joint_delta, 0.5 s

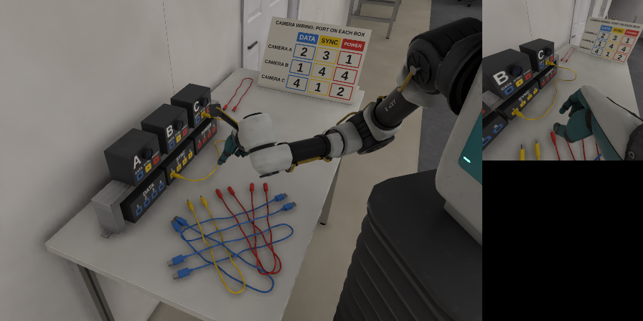R joints -14 35 118 -12 -104 137, 332 -494 136, 44 -23 -87, -50 -87 -2, 11, tips 15 28 125, 15 65 126, 6 43 74, -10 40 66, -21 39 60. Torso joints 452. Base. Camera 491 256 722, -21 -76 -62, -96 26 1

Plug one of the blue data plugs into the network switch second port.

R494509501509503508501t500500500i500501500m500500500r500500500l500500500 B593608472
